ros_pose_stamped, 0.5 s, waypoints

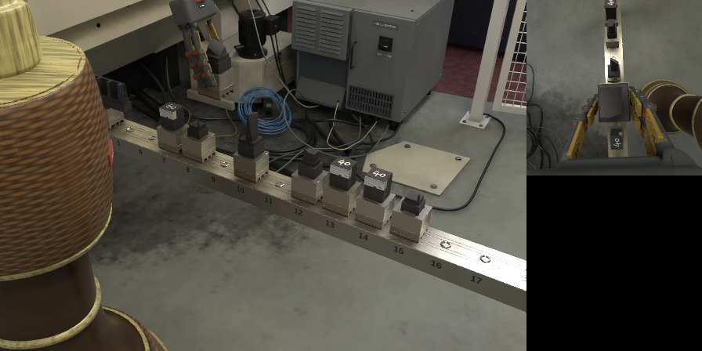R 422 259 838, 25 -23 -94, -67 -74 0, 55. Base. Camera 344 -998 1378, 13 83 -55, 99 -15 0
pose: {position: {x: 0.4224, y: 0.2586, z: 0.8379}, orientation: {x: 0.919, y: -0.354, z: 0.163, w: 0.064}}
gripper: {position: 0.0554}
base: {forward: 0.0000, left: 0.0000, turn_left: 0.000}

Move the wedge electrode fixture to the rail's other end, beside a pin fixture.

pose: {position: {x: 0.5725, y: 0.1261, z: 0.8427}, orientation: {x: 0.918, y: -0.354, z: 0.168, w: 0.065}}
gripper: {position: 0.0435}
base: {forward: -0.0001, left: -0.0001, turn_left: 0.000}
